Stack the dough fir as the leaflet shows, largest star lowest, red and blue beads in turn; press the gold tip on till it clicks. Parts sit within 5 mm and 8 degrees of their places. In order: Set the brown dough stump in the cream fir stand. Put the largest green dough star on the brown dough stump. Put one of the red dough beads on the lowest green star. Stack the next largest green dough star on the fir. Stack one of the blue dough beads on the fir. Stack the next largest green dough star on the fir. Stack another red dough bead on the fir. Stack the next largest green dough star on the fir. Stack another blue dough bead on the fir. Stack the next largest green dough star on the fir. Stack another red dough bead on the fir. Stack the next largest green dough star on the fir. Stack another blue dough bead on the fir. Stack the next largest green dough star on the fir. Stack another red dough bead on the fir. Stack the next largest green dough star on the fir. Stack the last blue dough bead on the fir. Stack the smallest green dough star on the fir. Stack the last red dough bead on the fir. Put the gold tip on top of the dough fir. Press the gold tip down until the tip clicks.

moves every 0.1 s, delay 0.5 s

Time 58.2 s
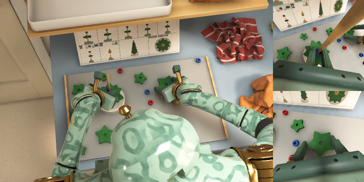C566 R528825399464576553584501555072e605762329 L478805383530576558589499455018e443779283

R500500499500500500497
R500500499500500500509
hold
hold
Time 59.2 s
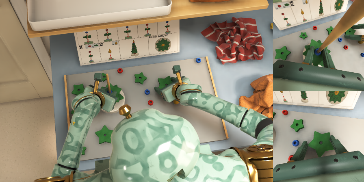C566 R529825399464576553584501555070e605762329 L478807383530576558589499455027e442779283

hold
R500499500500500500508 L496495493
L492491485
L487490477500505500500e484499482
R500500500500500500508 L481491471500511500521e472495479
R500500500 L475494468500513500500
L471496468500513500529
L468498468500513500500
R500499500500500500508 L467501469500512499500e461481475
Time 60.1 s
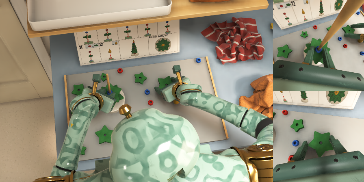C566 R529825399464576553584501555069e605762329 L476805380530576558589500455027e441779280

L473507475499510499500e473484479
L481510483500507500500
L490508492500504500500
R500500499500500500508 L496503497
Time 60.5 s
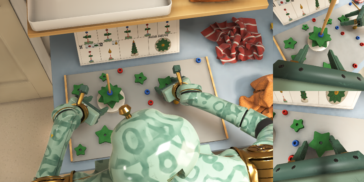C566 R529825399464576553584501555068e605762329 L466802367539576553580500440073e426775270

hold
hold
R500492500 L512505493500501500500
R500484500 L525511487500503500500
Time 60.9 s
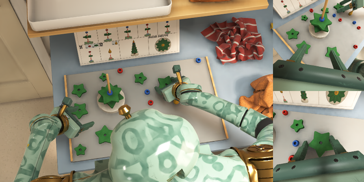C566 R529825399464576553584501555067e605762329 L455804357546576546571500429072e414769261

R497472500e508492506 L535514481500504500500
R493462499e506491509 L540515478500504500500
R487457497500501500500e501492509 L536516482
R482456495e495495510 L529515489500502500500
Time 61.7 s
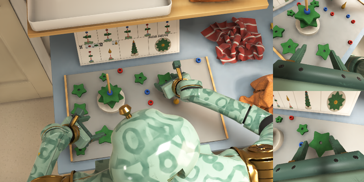C566 R527814399464576553584501555066e608759331 L467811349549576543566500425072e420772256

R470461488500502500500
R469462489
R466463488500502500500
R465465487500502500500e459495514
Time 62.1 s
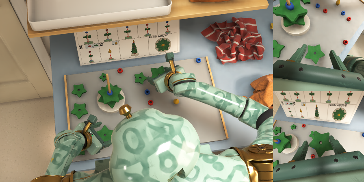C566 R519796396465576554585501553066e604758336 L475815346550576542565500424072e426774253

R464468487500502500500
R462472487500502500500
R458480487500502500500
R456490488500502500500
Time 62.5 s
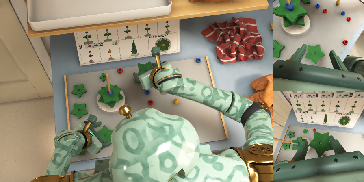C566 R506779391466576555586501552066e592758342 L475815346550576542565500424072e426774254

R463500491501502501500
R475506495501501501500
R488506498
R497502499500500500500
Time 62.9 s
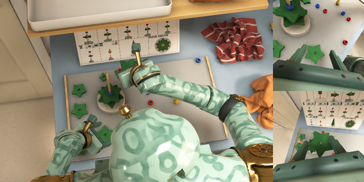C566 R490765385468577556587501549066e573756346 L475815346550576542565500424072e426774254

hold
hold
R501502500
R501504500
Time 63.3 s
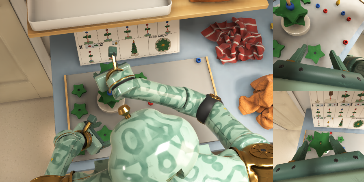C566 R475764382470576557589501546066e557754345 L475815346550576542565500424072e426774254

R500506500
R500507500e504499502
R500512500
R501517500
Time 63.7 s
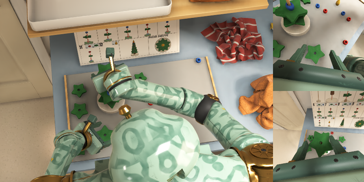C566 R474765381470576557589501546066e556754345 L475815346550576542565500424072e426774254

R501522499
R500524499
R500525500
R500525500
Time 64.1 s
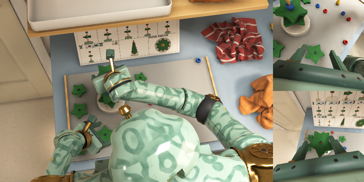C566 R474768382470576557589500546066e557754345 L475815346550576542565500424072e426774254

R501525499
R501524499
R500525500e504502498
R500525500e503502499
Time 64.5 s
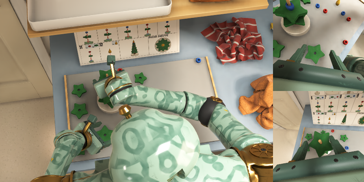C566 R474778382470576557589501546066e560756344 L475815346550576542565500424072e426774254

R501524500e503503498
R501525499
R500523499
R500520500
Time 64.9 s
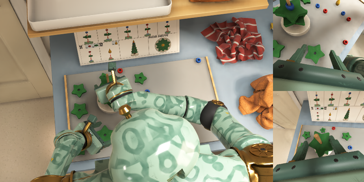C566 R474789382470576557589501546066e562759342 L475815346550576542565500424072e426774254

R500512500
R501505499500500500514
R501501499
hold
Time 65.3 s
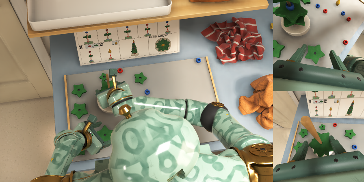C566 R474800382470576557589501546066e563760341 L475815346550576542565500424072e426774254

hold
hold
hold
R500492499
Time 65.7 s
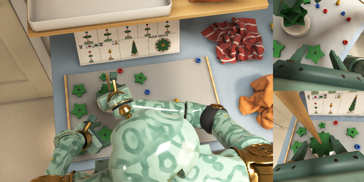C566 R474804382470576557589501546080e563761340 L475815346550576542565500424072e426774254

R503484498500499500500
R517483495500495500500e524497507
R531486494500490500500
R541490503499487500500
R543495516499486500460
R534506529500487500460
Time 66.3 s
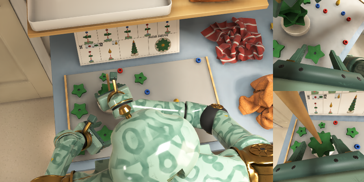C566 R474803382470576557589501546080e563761340 L475815346550576542565500424072e426774254

R522517537500488500460
R505525539500490500476
R490528539500491500500
R479529537500492500500
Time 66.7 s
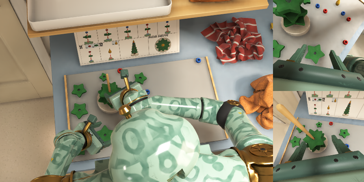C566 R486797381463576553582501557080e578759343 L475815346550576542565500424072e426774254

R475526535500493500500
R477519531500495500500
R482511527500497500500
R490505516
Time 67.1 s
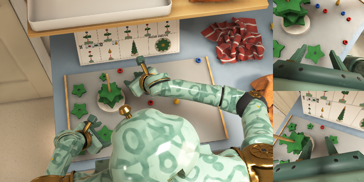C566 R495803395454576545571501570036e589752348 L475815346550576542565500424072e426774254

hold
R499500500
R500500500
R500500500
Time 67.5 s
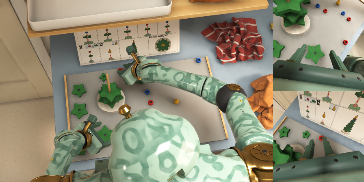C566 R486814411450576540564501577027e572749352 L475815346550576542565500424072e426774254

R500502500
R500512500
R500522499
R500522499
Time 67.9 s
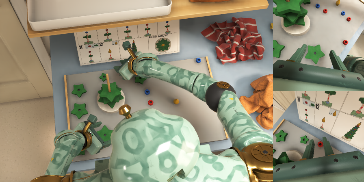C566 R483815415449576540563501578027e566747352 L475815346550576542565500424072e426774254

R500516500
R500508500501500500500
hold
R501500500
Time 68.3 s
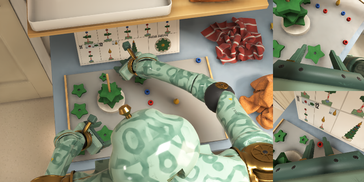C566 R483818415449576540563501578027e564748352 L475815346550576542565500424072e426774254

R501500500500500500497
R500500500500500500496
hold
R500499500500500500497
